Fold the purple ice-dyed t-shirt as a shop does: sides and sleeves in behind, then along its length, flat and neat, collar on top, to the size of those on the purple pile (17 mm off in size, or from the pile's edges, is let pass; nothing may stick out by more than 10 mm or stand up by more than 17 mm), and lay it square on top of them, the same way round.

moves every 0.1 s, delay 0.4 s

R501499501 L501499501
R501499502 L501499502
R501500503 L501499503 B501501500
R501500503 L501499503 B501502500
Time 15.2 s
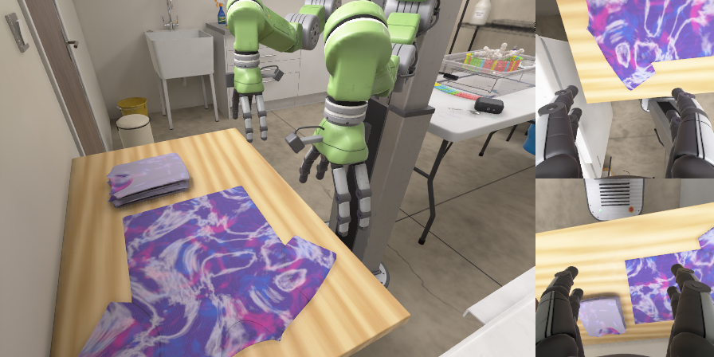C534 R492580431500600500533500406126t518426647i518574647m482574647r482426647e529534497 L533581354500600500467500594126t518574647i518426647m482426647r482574647e570540419

hold
R501499501
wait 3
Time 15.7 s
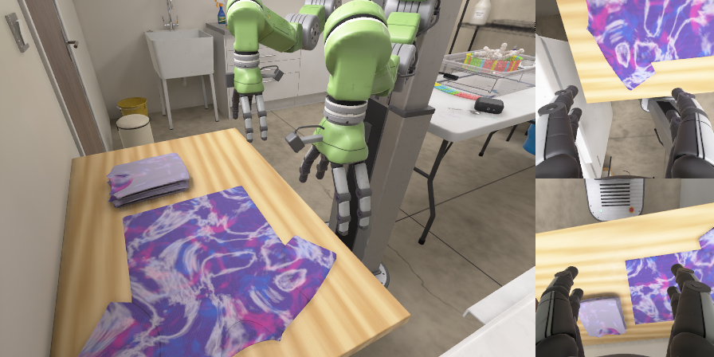C534 R492581431500600500533500406126t518426647i518574647m482574647r482426647e529534497 L533581354500600500467500594126t518574647i518426647m482426647r482574647e570540418

hold
hold
hold
hold
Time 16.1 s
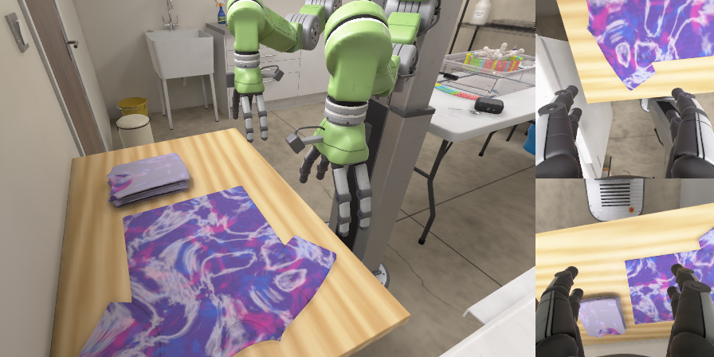C534 R492580431500600500533500406126t518426647i518574647m482574647r482426647e529534497 L533581354500600500467500594126t518574647i518426647m482426647r482574647e570540418

Re500499500 Le499506499
hold
hold
hold
hold
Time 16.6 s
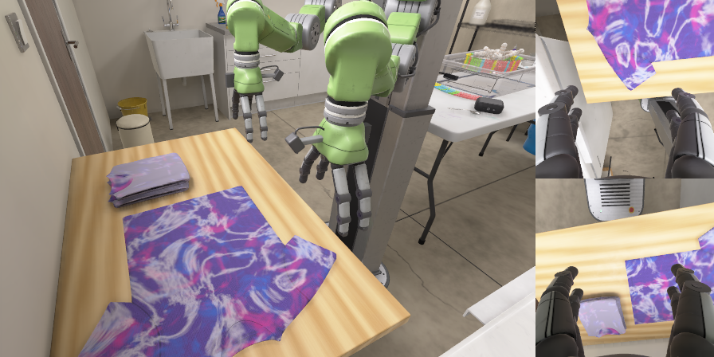C534 R492581431500600500533500406126t518426647i518574647m482574647r482426647e529534497 L533581354500600500467500594126t518574647i518426647m482426647r482574647e570540418

B502501500
B509505500
B521511500
B533518500
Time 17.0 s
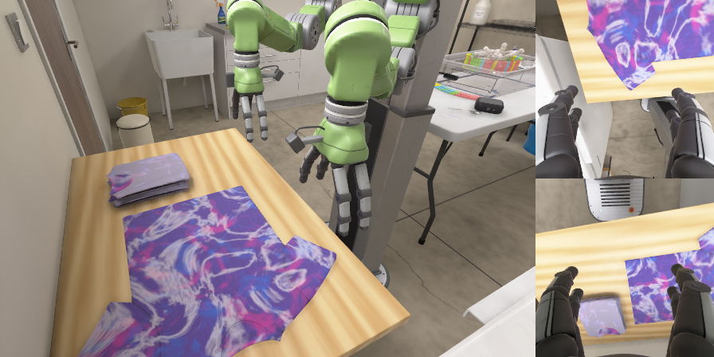C534 R492580431500600500533500406126t518426647i518574647m482574647r482426647e529534497 L533581354500600500467500594126t518574647i518426647m482426647r482574647e570541418

B543523500
B550527500
B554528500
B553528500
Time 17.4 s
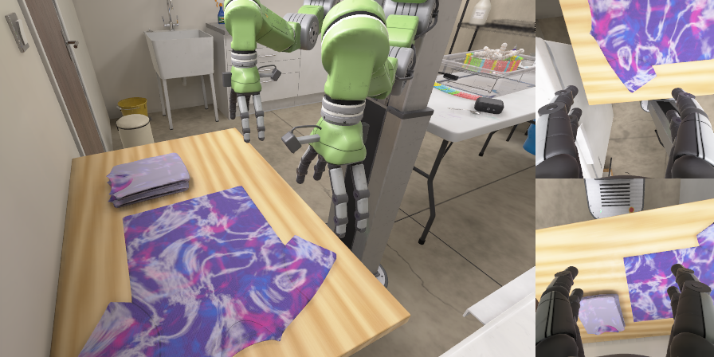C534 R490580428500600500533500406126t518426647i518574647m482574647r482426647e526534494 L531580351500600499467500594126t518574647i518426647m482426647r482574647e567541415

B549525501
B541522501
B531516500
B519510500
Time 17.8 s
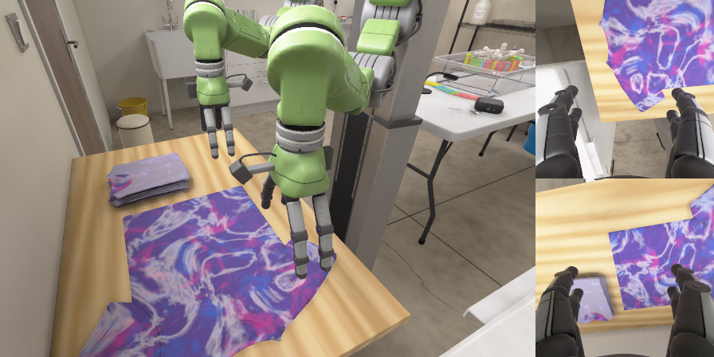C534 R472581409500600500533500406126t518426647i518574647m482574647r482426647e511534478 L513581332500600500467500594126t518574647i518426647m482426647r482574647e552541398

hold
hold
hold
hold
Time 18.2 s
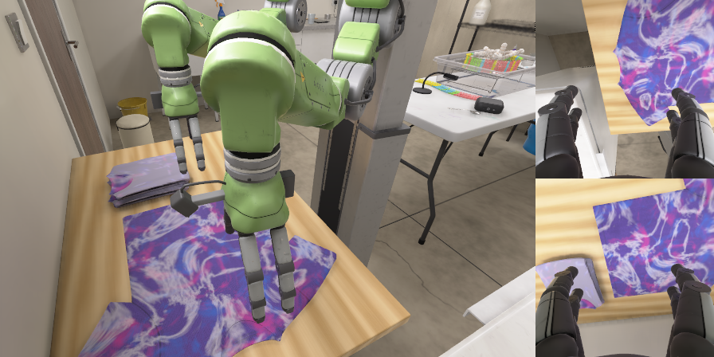C534 R460581396500600501533500406126t518426647i518574647m482574647r482426647e498534463 L501581319500600500467500594126t518574647i518426647m482426647r482574647e539541384

hold
hold
hold
hold
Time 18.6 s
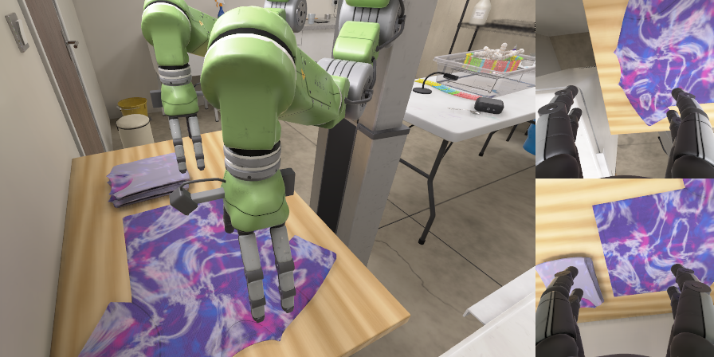C534 R460580396500600500534500406126t518426647i518574647m482574647r482426647e497534462 L502580319500600500466500594126t518574647i518426647m482426647r482574647e537541383

hold
hold
R503501503500497500500t500501500i500499500m500499500r500501500 L503501505500503500500t500499500i500501500m500501500r500499500
R503504504500494500500t500504501i500494502m500494502r500506502 L505504506500505500500t500496501i500507502m500507502r500493502
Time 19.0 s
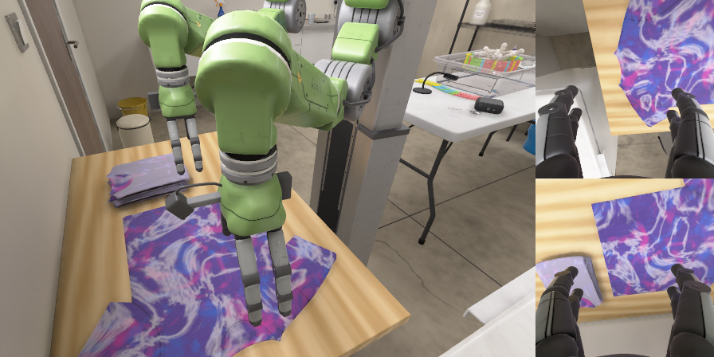C534 R459581395500600500534500406126t518426647i518574647m482574647r482426647e496534461 L500581318500600500466500594126t518574647i518426647m482426647r482574647e537541382

R504506505500492500500t500514504i500479505m500479505r500521505 L506505508500507500500t500486504i500521506m500521506r500479506
R505505505500491500500t500502501i500498501m500498501r500502501 L507505508500507500500t500498501i500503501m500503501r500497501
R504503504t500510502i500486503m500486503r500514503 L505503506500505500500t500490502i500514503m500514503r500486503
Rt500494497i500509496m500509496r500491496 L503501503t500506497i500491496m500491496r500509496
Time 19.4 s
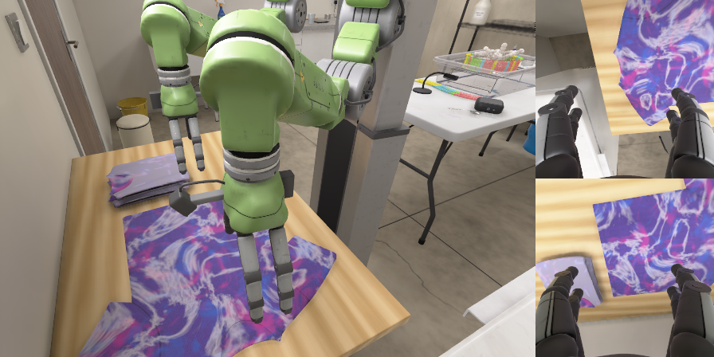C534 R460581396500600500536500407126t518427647i518573647m482573647r482427647e496534462 L501581319500600500469500595126t518573647i518427647m482427647r482573647e537542383

R501500502500498500500t500501500i500497500m500497500r500503500 L502501503500501500500t500499500i500502500m500502500r500498500
R503503503500494500500t500495497i500508496m500508496r500492496 L504503506500504500500t500505497i500492496m500492496r500508496
R505506505500491500500t500506500i500496500m500496500r500504500 L507505509500508500500t500493501i500506501m500506501r500494501
R507508507499489500500t500500499i500506498m500506498r500494498 L510507512500510500500t500500499i500494498m500494498r500506498
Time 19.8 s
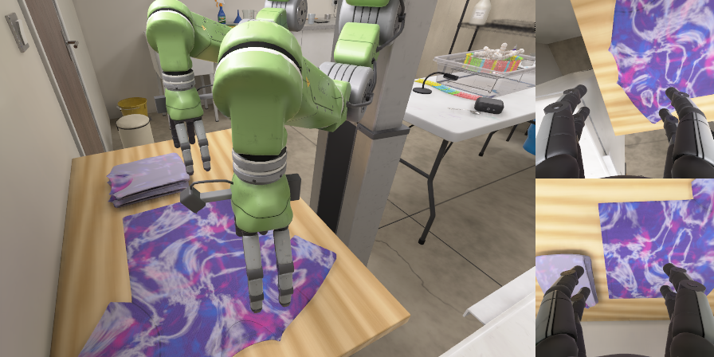C534 R461583397500600501545500411109t518436649i518561650m482561650r482439650e498535464 L503583322500600500477500597109t518564649i518439650m482439650r482561650e539543386

R508508508499488500500t500504500i500499499m500499499r500501499 L511509514500511500500t500496499i500500498m500500498r500500498
R501500501500500500500t500506500i500494501m500494501r500506501 L501499501500500500500i500499498m500499498r500501498
Rt500517502i500477503m500477503r500523503 Lt500498499
Rt500525500i500464501m500464501r500536501 Lt500494501i500507502m500507502r500493502
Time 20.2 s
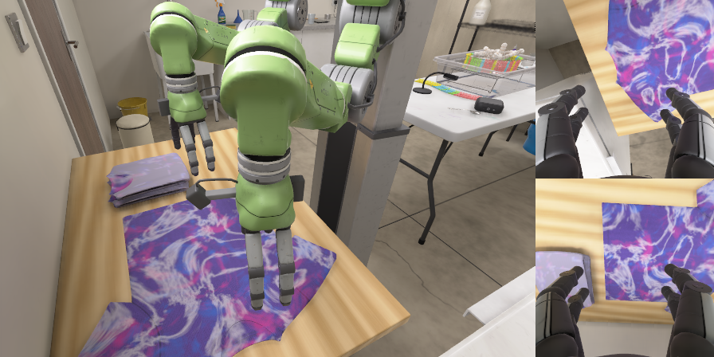C534 R462585398500600501551500414112t518435648i518564648m482564648r482436648e498535465 L504584323500600500483500599112t518565648i518437648m482437648r482563648e540545388

Rt500523500i500467499m500467499r500533499 Lt500484502i500523503m500523503r500477503
Ri500476496m500476496r500524496 Lt500475501i500537501m500537501r500463501
Rt500478498i500528497m500528497r500472497 Lt500486500i500523500m500523500r500477500
Lt500515498i500483497m500483497r500517497
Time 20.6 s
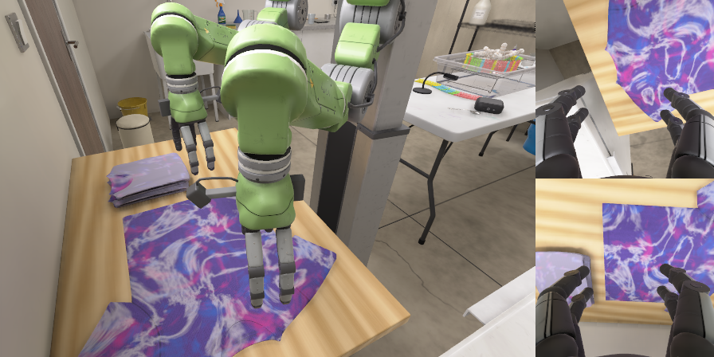C534 R463585398500600501551501414091t518446649i518553650m482553650r482447650e498535465 L504584323500600500483500599110t518562647i518436647m482436647r482564647e540544387

Rt500477498i500533499m500533499r500467499 Li500472498m500472498
hold
hold
Rt500499500 Lr500504499
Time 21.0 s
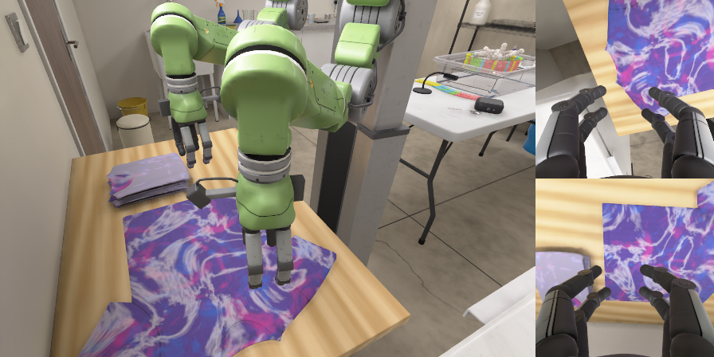C534 R463585398500600501551501414071t518452648i518539649m482539649r482461649e498535465 L504584323500600500483500599060t518542648i518466649m482466649r482534649e540545388

hold
hold
Rt500509500i500497500m500497500r500503500 Lt500490500i500503500m500503500r500495500
Rt500514500i500491500m500491500r500509500 Lt500485500i500509500m500509500r500489500
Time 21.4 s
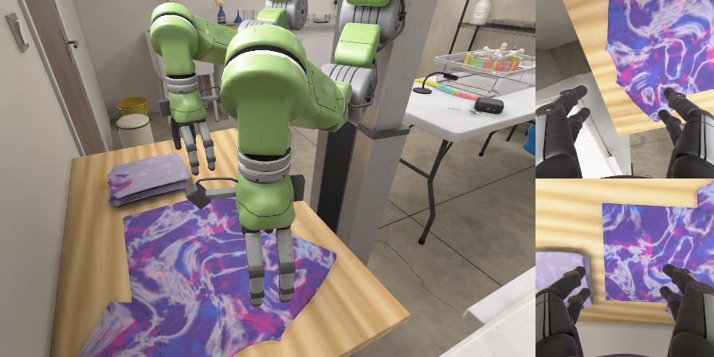C534 R463585398500600501551501414109t518437646i518562647m482562647r482438647e498535465 L504584323500600500483500599109t518563646i518438647m482438647r482561647e540545388

Rt500512500i500489500m500489500r500511500 Li500511500m500511500r500488500
Rt500507500i500489500m500489500r500511500 Li500511500m500511500r500488500
Rt500503500i500496500m500496500r500504500 Li500504500m500504500r500495500
Rt500503500i500496500m500496500r500504500 Lt500498500i500504500m500504500r500496500
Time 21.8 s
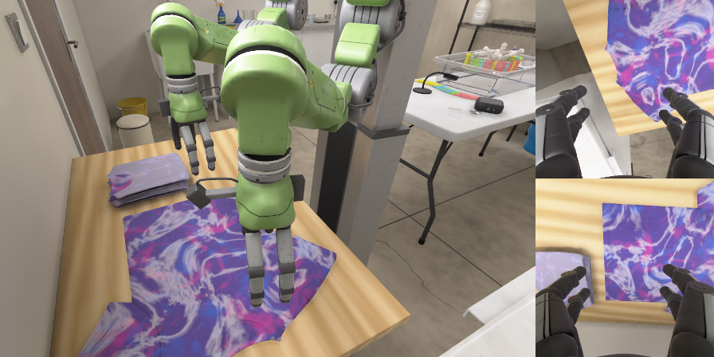C534 R463585398500600501551501414104t518441647i518561647m482561647r482439647e498535465 L504584323500600500483500599103t518558647i518439647m482439647r482560646e540545388

Rt500495500 Lt500507500r500497500
Rt500503500i500484499m500484499r500516499 Lt500497500i500517499m500517499r500483499
Rt500499500i500498500m500498500r500502500 Lt500501500i500502500m500502500r500499500
Rt500502500i500499500m500499500r500501500 Lt500496500i500503500m500503500r500497500
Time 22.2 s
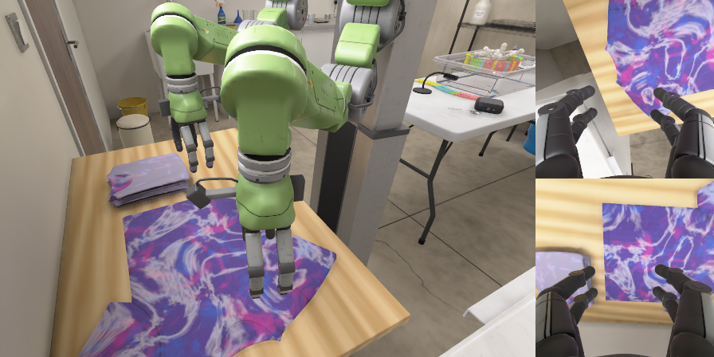C534 R463585398500600501551501414083t518451647i518551647m482551647r482449647e498535465 L504584323500600500483500599082t518548647i518450647m482450647r482548646e540545388

Rt500499500i500505500m500505500r500495500 Li500496500m500496500r500505500
Rt500496500i500507500m500507500r500493500 Lt500503500i500494500m500494500r500507500
Rt500494500i500509500m500509500r500491500 Lt500506500i500490500m500490500r500511500
Rt500494500i500509500m500509500r500491500 Lt500507500i500490500m500490500r500511500
